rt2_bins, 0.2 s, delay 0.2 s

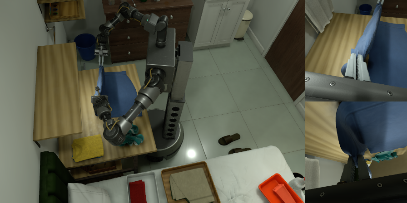R 527 -222 900, -1 73 -68, -100 -4 -4, 10. L 476 165 976, 38 -67 -64, -92 -32 -22, 4. Base. Camera 88 1170 2429, -1 -57 -82, -100 -6 5

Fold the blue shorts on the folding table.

0 116 125 128 134 115 147 243 108 126 132 126 119 104 243 128 128 128
